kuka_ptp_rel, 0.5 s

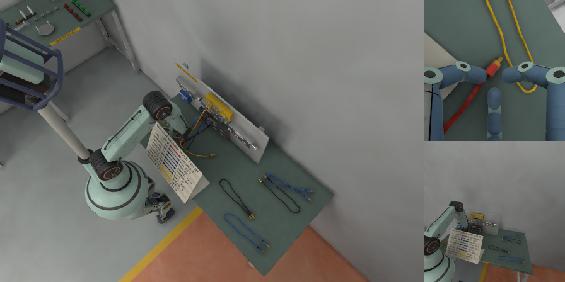R joints 7 50 117 72 41 -91, 391 105 799, -2 62 -78, 97 21 14, 23, tips 0 -20 133, 17 10 133, -17 10 132. Torso joints 304. Base. Camera 66 -661 2278, 28 32 -90, 72 -70 -2

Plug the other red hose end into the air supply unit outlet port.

PTP_REL {A1 0.52, A2 0.45, A3 0.08, A4 0.61, A5 0.33, A6 -1.99}
GRIP(23.4)
